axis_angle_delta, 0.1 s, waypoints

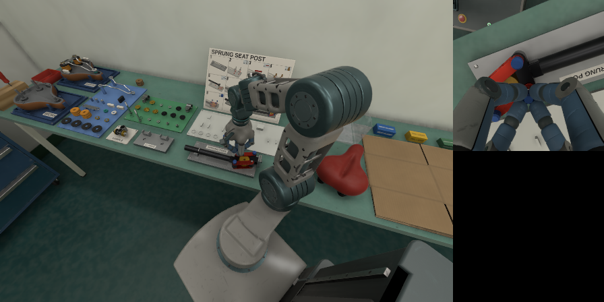R 324 -223 866, 0 0 -100, 84 -54 0, 11, tips 0 -15 157, 15 0 157, 0 15 157, -15 0 157. Camera -3 115 1461, 47 -39 -79, -64 -77 0

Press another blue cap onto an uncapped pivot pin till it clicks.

position: -0.1 -0.1 -1.0; rotation: 0.09 -0.73 -0.68 0.2; gripper: 0.0; thumb: 0.0 0.5 -0.2; index: -0.8 0.0 -0.4; middle: 0.0 -0.8 -0.4; ring: 0.8 0.0 -0.4
